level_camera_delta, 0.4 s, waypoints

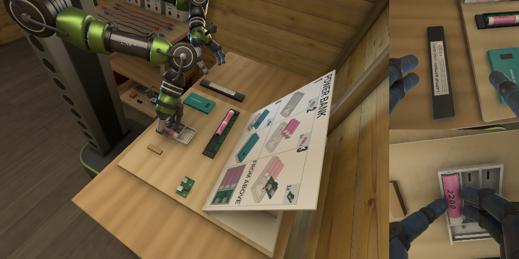R -42 507 412, 0 100 0, 50 0 87, 15, tips 0 -16 145, 12 16 147, -12 16 147. L 111 435 690, 53 71 -46, -66 0 -76, 80, tips 0 49 145, 12 -48 146, -12 -48 147. Base. Camera 555, 6 77 63, 100 -8 0

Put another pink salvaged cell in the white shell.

R533474505500466500502t500498501i500501500m500500500 L500500500500500500501t500500500i500500500m500500500
